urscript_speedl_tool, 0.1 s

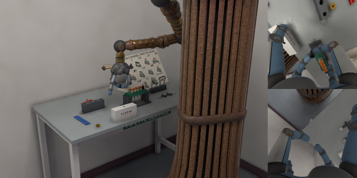R 492 739 2277, 1 100 0, -62 0 79, 32, tips 0 -25 163, 146 0 157, 0 26 163, -146 0 157. L -96 752 2030, -1 100 1, -84 -1 55, 11, tips 0 15 162, 116 0 177, 0 -16 162, -116 0 177. Base. Camera 909, 0 35 94, 100 1 0

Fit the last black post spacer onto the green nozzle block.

speedl(in_tool([0.000, 0.000, 0.000, 0.00, 0.00, 0.00]), a=5) # right
rq_move(213) # right
set_thumb([0.000, 0.000, 0.000]) # right
set_index([0.000, 0.000, 0.000]) # right
set_middle([0.000, 0.000, 0.000]) # right
set_ring([0.000, 0.000, 0.000]) # right
speedl(in_tool([-0.170, -0.054, -0.045, 0.00, -0.02, -0.03]), a=5) # left
rq_move(255) # left
set_thumb([0.000, 0.000, 0.000]) # left
set_index([0.000, 0.000, 0.000]) # left
set_middle([0.000, 0.000, 0.000]) # left
set_ring([0.000, 0.000, 0.000]) # left
set_base([0.000, 0.000, 0.00])
